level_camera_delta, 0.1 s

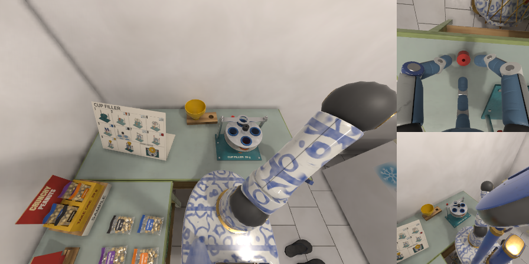R 473 710 236, -1 100 0, -90 -1 43, 42, tips 0 -28 147, 25 15 147, -25 14 147. Base. Camera 757, 0 82 57, 100 0 0

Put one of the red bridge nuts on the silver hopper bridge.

R499520499500499500499t500500500i500500500m500500500 B500500500
